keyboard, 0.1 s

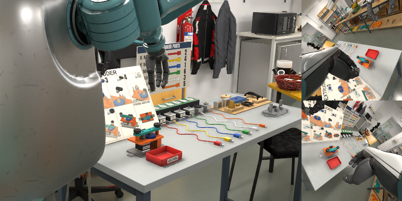R 23 269 1192, 0 100 0, 42 0 91, 38, tips 15 20 124, 21 73 125, 4 74 125. L -173 264 1369, 1 100 0, -94 1 -35, 9, tips 15 -31 125, 21 -56 126, 4 -53 125. Base. Camera 581, 1 26 97, 100 -2 0

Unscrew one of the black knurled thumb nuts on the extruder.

L> x9 B 5 -29 3.2
